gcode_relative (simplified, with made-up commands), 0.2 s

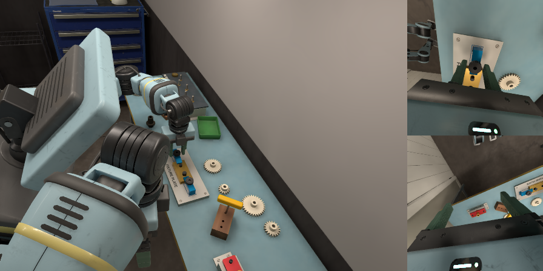R 378 -210 308, 0 0 -100, 0 100 0, 110. L 502 217 58, 0 0 -100, 99 15 0, 37. Base. Camera 390 -459 777, 22 71 -67, 98 -19 11

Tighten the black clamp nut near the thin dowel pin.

T2 G91 G1 X0.0 Y-0.2 Z0.1 A0.0 B0.1 C2.6 S37.4
